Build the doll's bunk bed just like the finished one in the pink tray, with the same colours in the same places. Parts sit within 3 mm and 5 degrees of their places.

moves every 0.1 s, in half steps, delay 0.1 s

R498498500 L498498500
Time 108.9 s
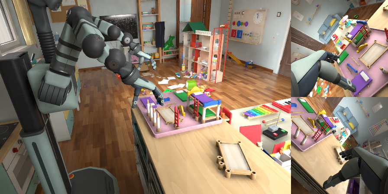C525 R495578401500600499596500527080t513490603i518589604m503590605r489590602e435504438 L495578509500600500404500473081t513510603i518411604m503411605r489410602e412506531

B501500504
B502499514
L496500502 B505498529
B507498543
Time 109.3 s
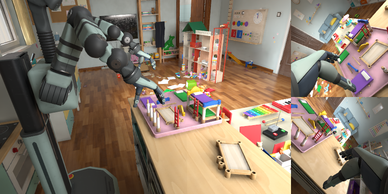C525 R498578406500600500595500530080t513490603i518589604m503590605r489590602e438504440 L494577513500600500405500470081t513510603i518411604m503411605r489410602e410506533

B510498555
B511497565
B513497572
B513497576
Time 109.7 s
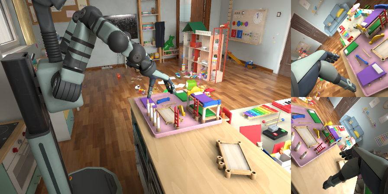C525 R510578426500600499589500545080t513490603i518589604m503590605r489590602e444504449 L490578532500600500410500455081t513510603i518411604m503411605r489410602e405506538

B513497577
B513497575
L496498500 B512497569
R496498500 B511497561
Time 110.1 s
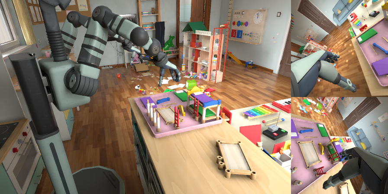C525 R522578462500600499576500565080t513490603i518589604m503590605r489590602e453504470 L477578560500600500424500435081t513510603i518411604m503411605r489410602e392506545

B508498550
B506498538
B504499523
B502499510
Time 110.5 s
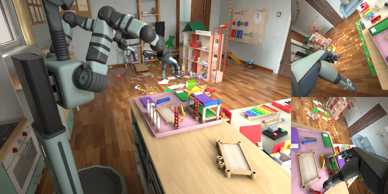C525 R524578479500600499568500573080t513490603i518589604m503590605r489590602e455504478 L468578571500600500432500427081t513510603i518411604m503411605r489410602e386506547

hold
hold
hold
hold
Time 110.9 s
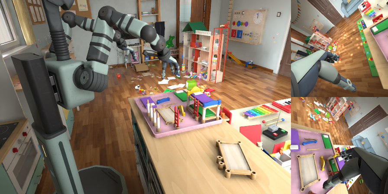C525 R525578480500600500568500574080t513490603i518589604m503590605r489590602e455504480 L468577572500600500432500427081t513510603i518411604m503411605r489410602e385506547

R498502502
R498518502t500501500r500497500 L492500503
R499538506500502500500t500508502i500496501m500498500 L486502503
R506560519500506500500t500501500i500499500m500499500r500499500 L477504506
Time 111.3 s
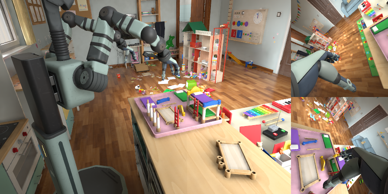C525 R525581480500600500568500573080t513491604i518589604m503590605r490588602e456505480 L467578572500600500432500427081t513510603i518411604m503411605r489410602e385506547

R514574535500508500500t500500501i500499500m500497500r500499500 L467508511
R520578552500512500500m500498500 L455512517
R525576564500516500500 L448516522
R530568573500518498500 L438518525
